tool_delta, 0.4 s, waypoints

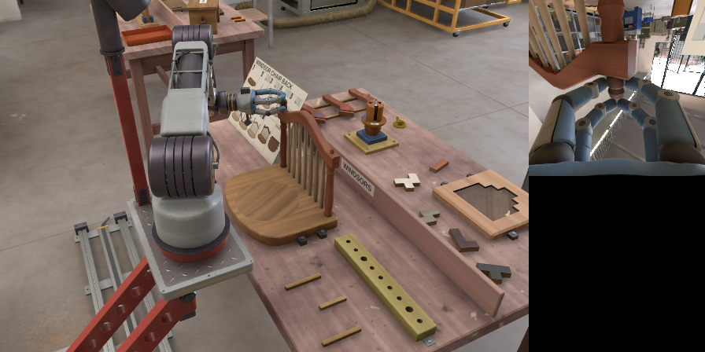R 44 711 1456, 99 -6 -9, 9 -2 100, 23, tips 18 -20 146, 18 19 146, -18 7 146, -18 -7 146. Base. Camera 1012, -1 57 82, 100 2 0

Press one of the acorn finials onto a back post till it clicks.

R499500466500500500519t500491500i500510500m500516501r500484501 B500500500
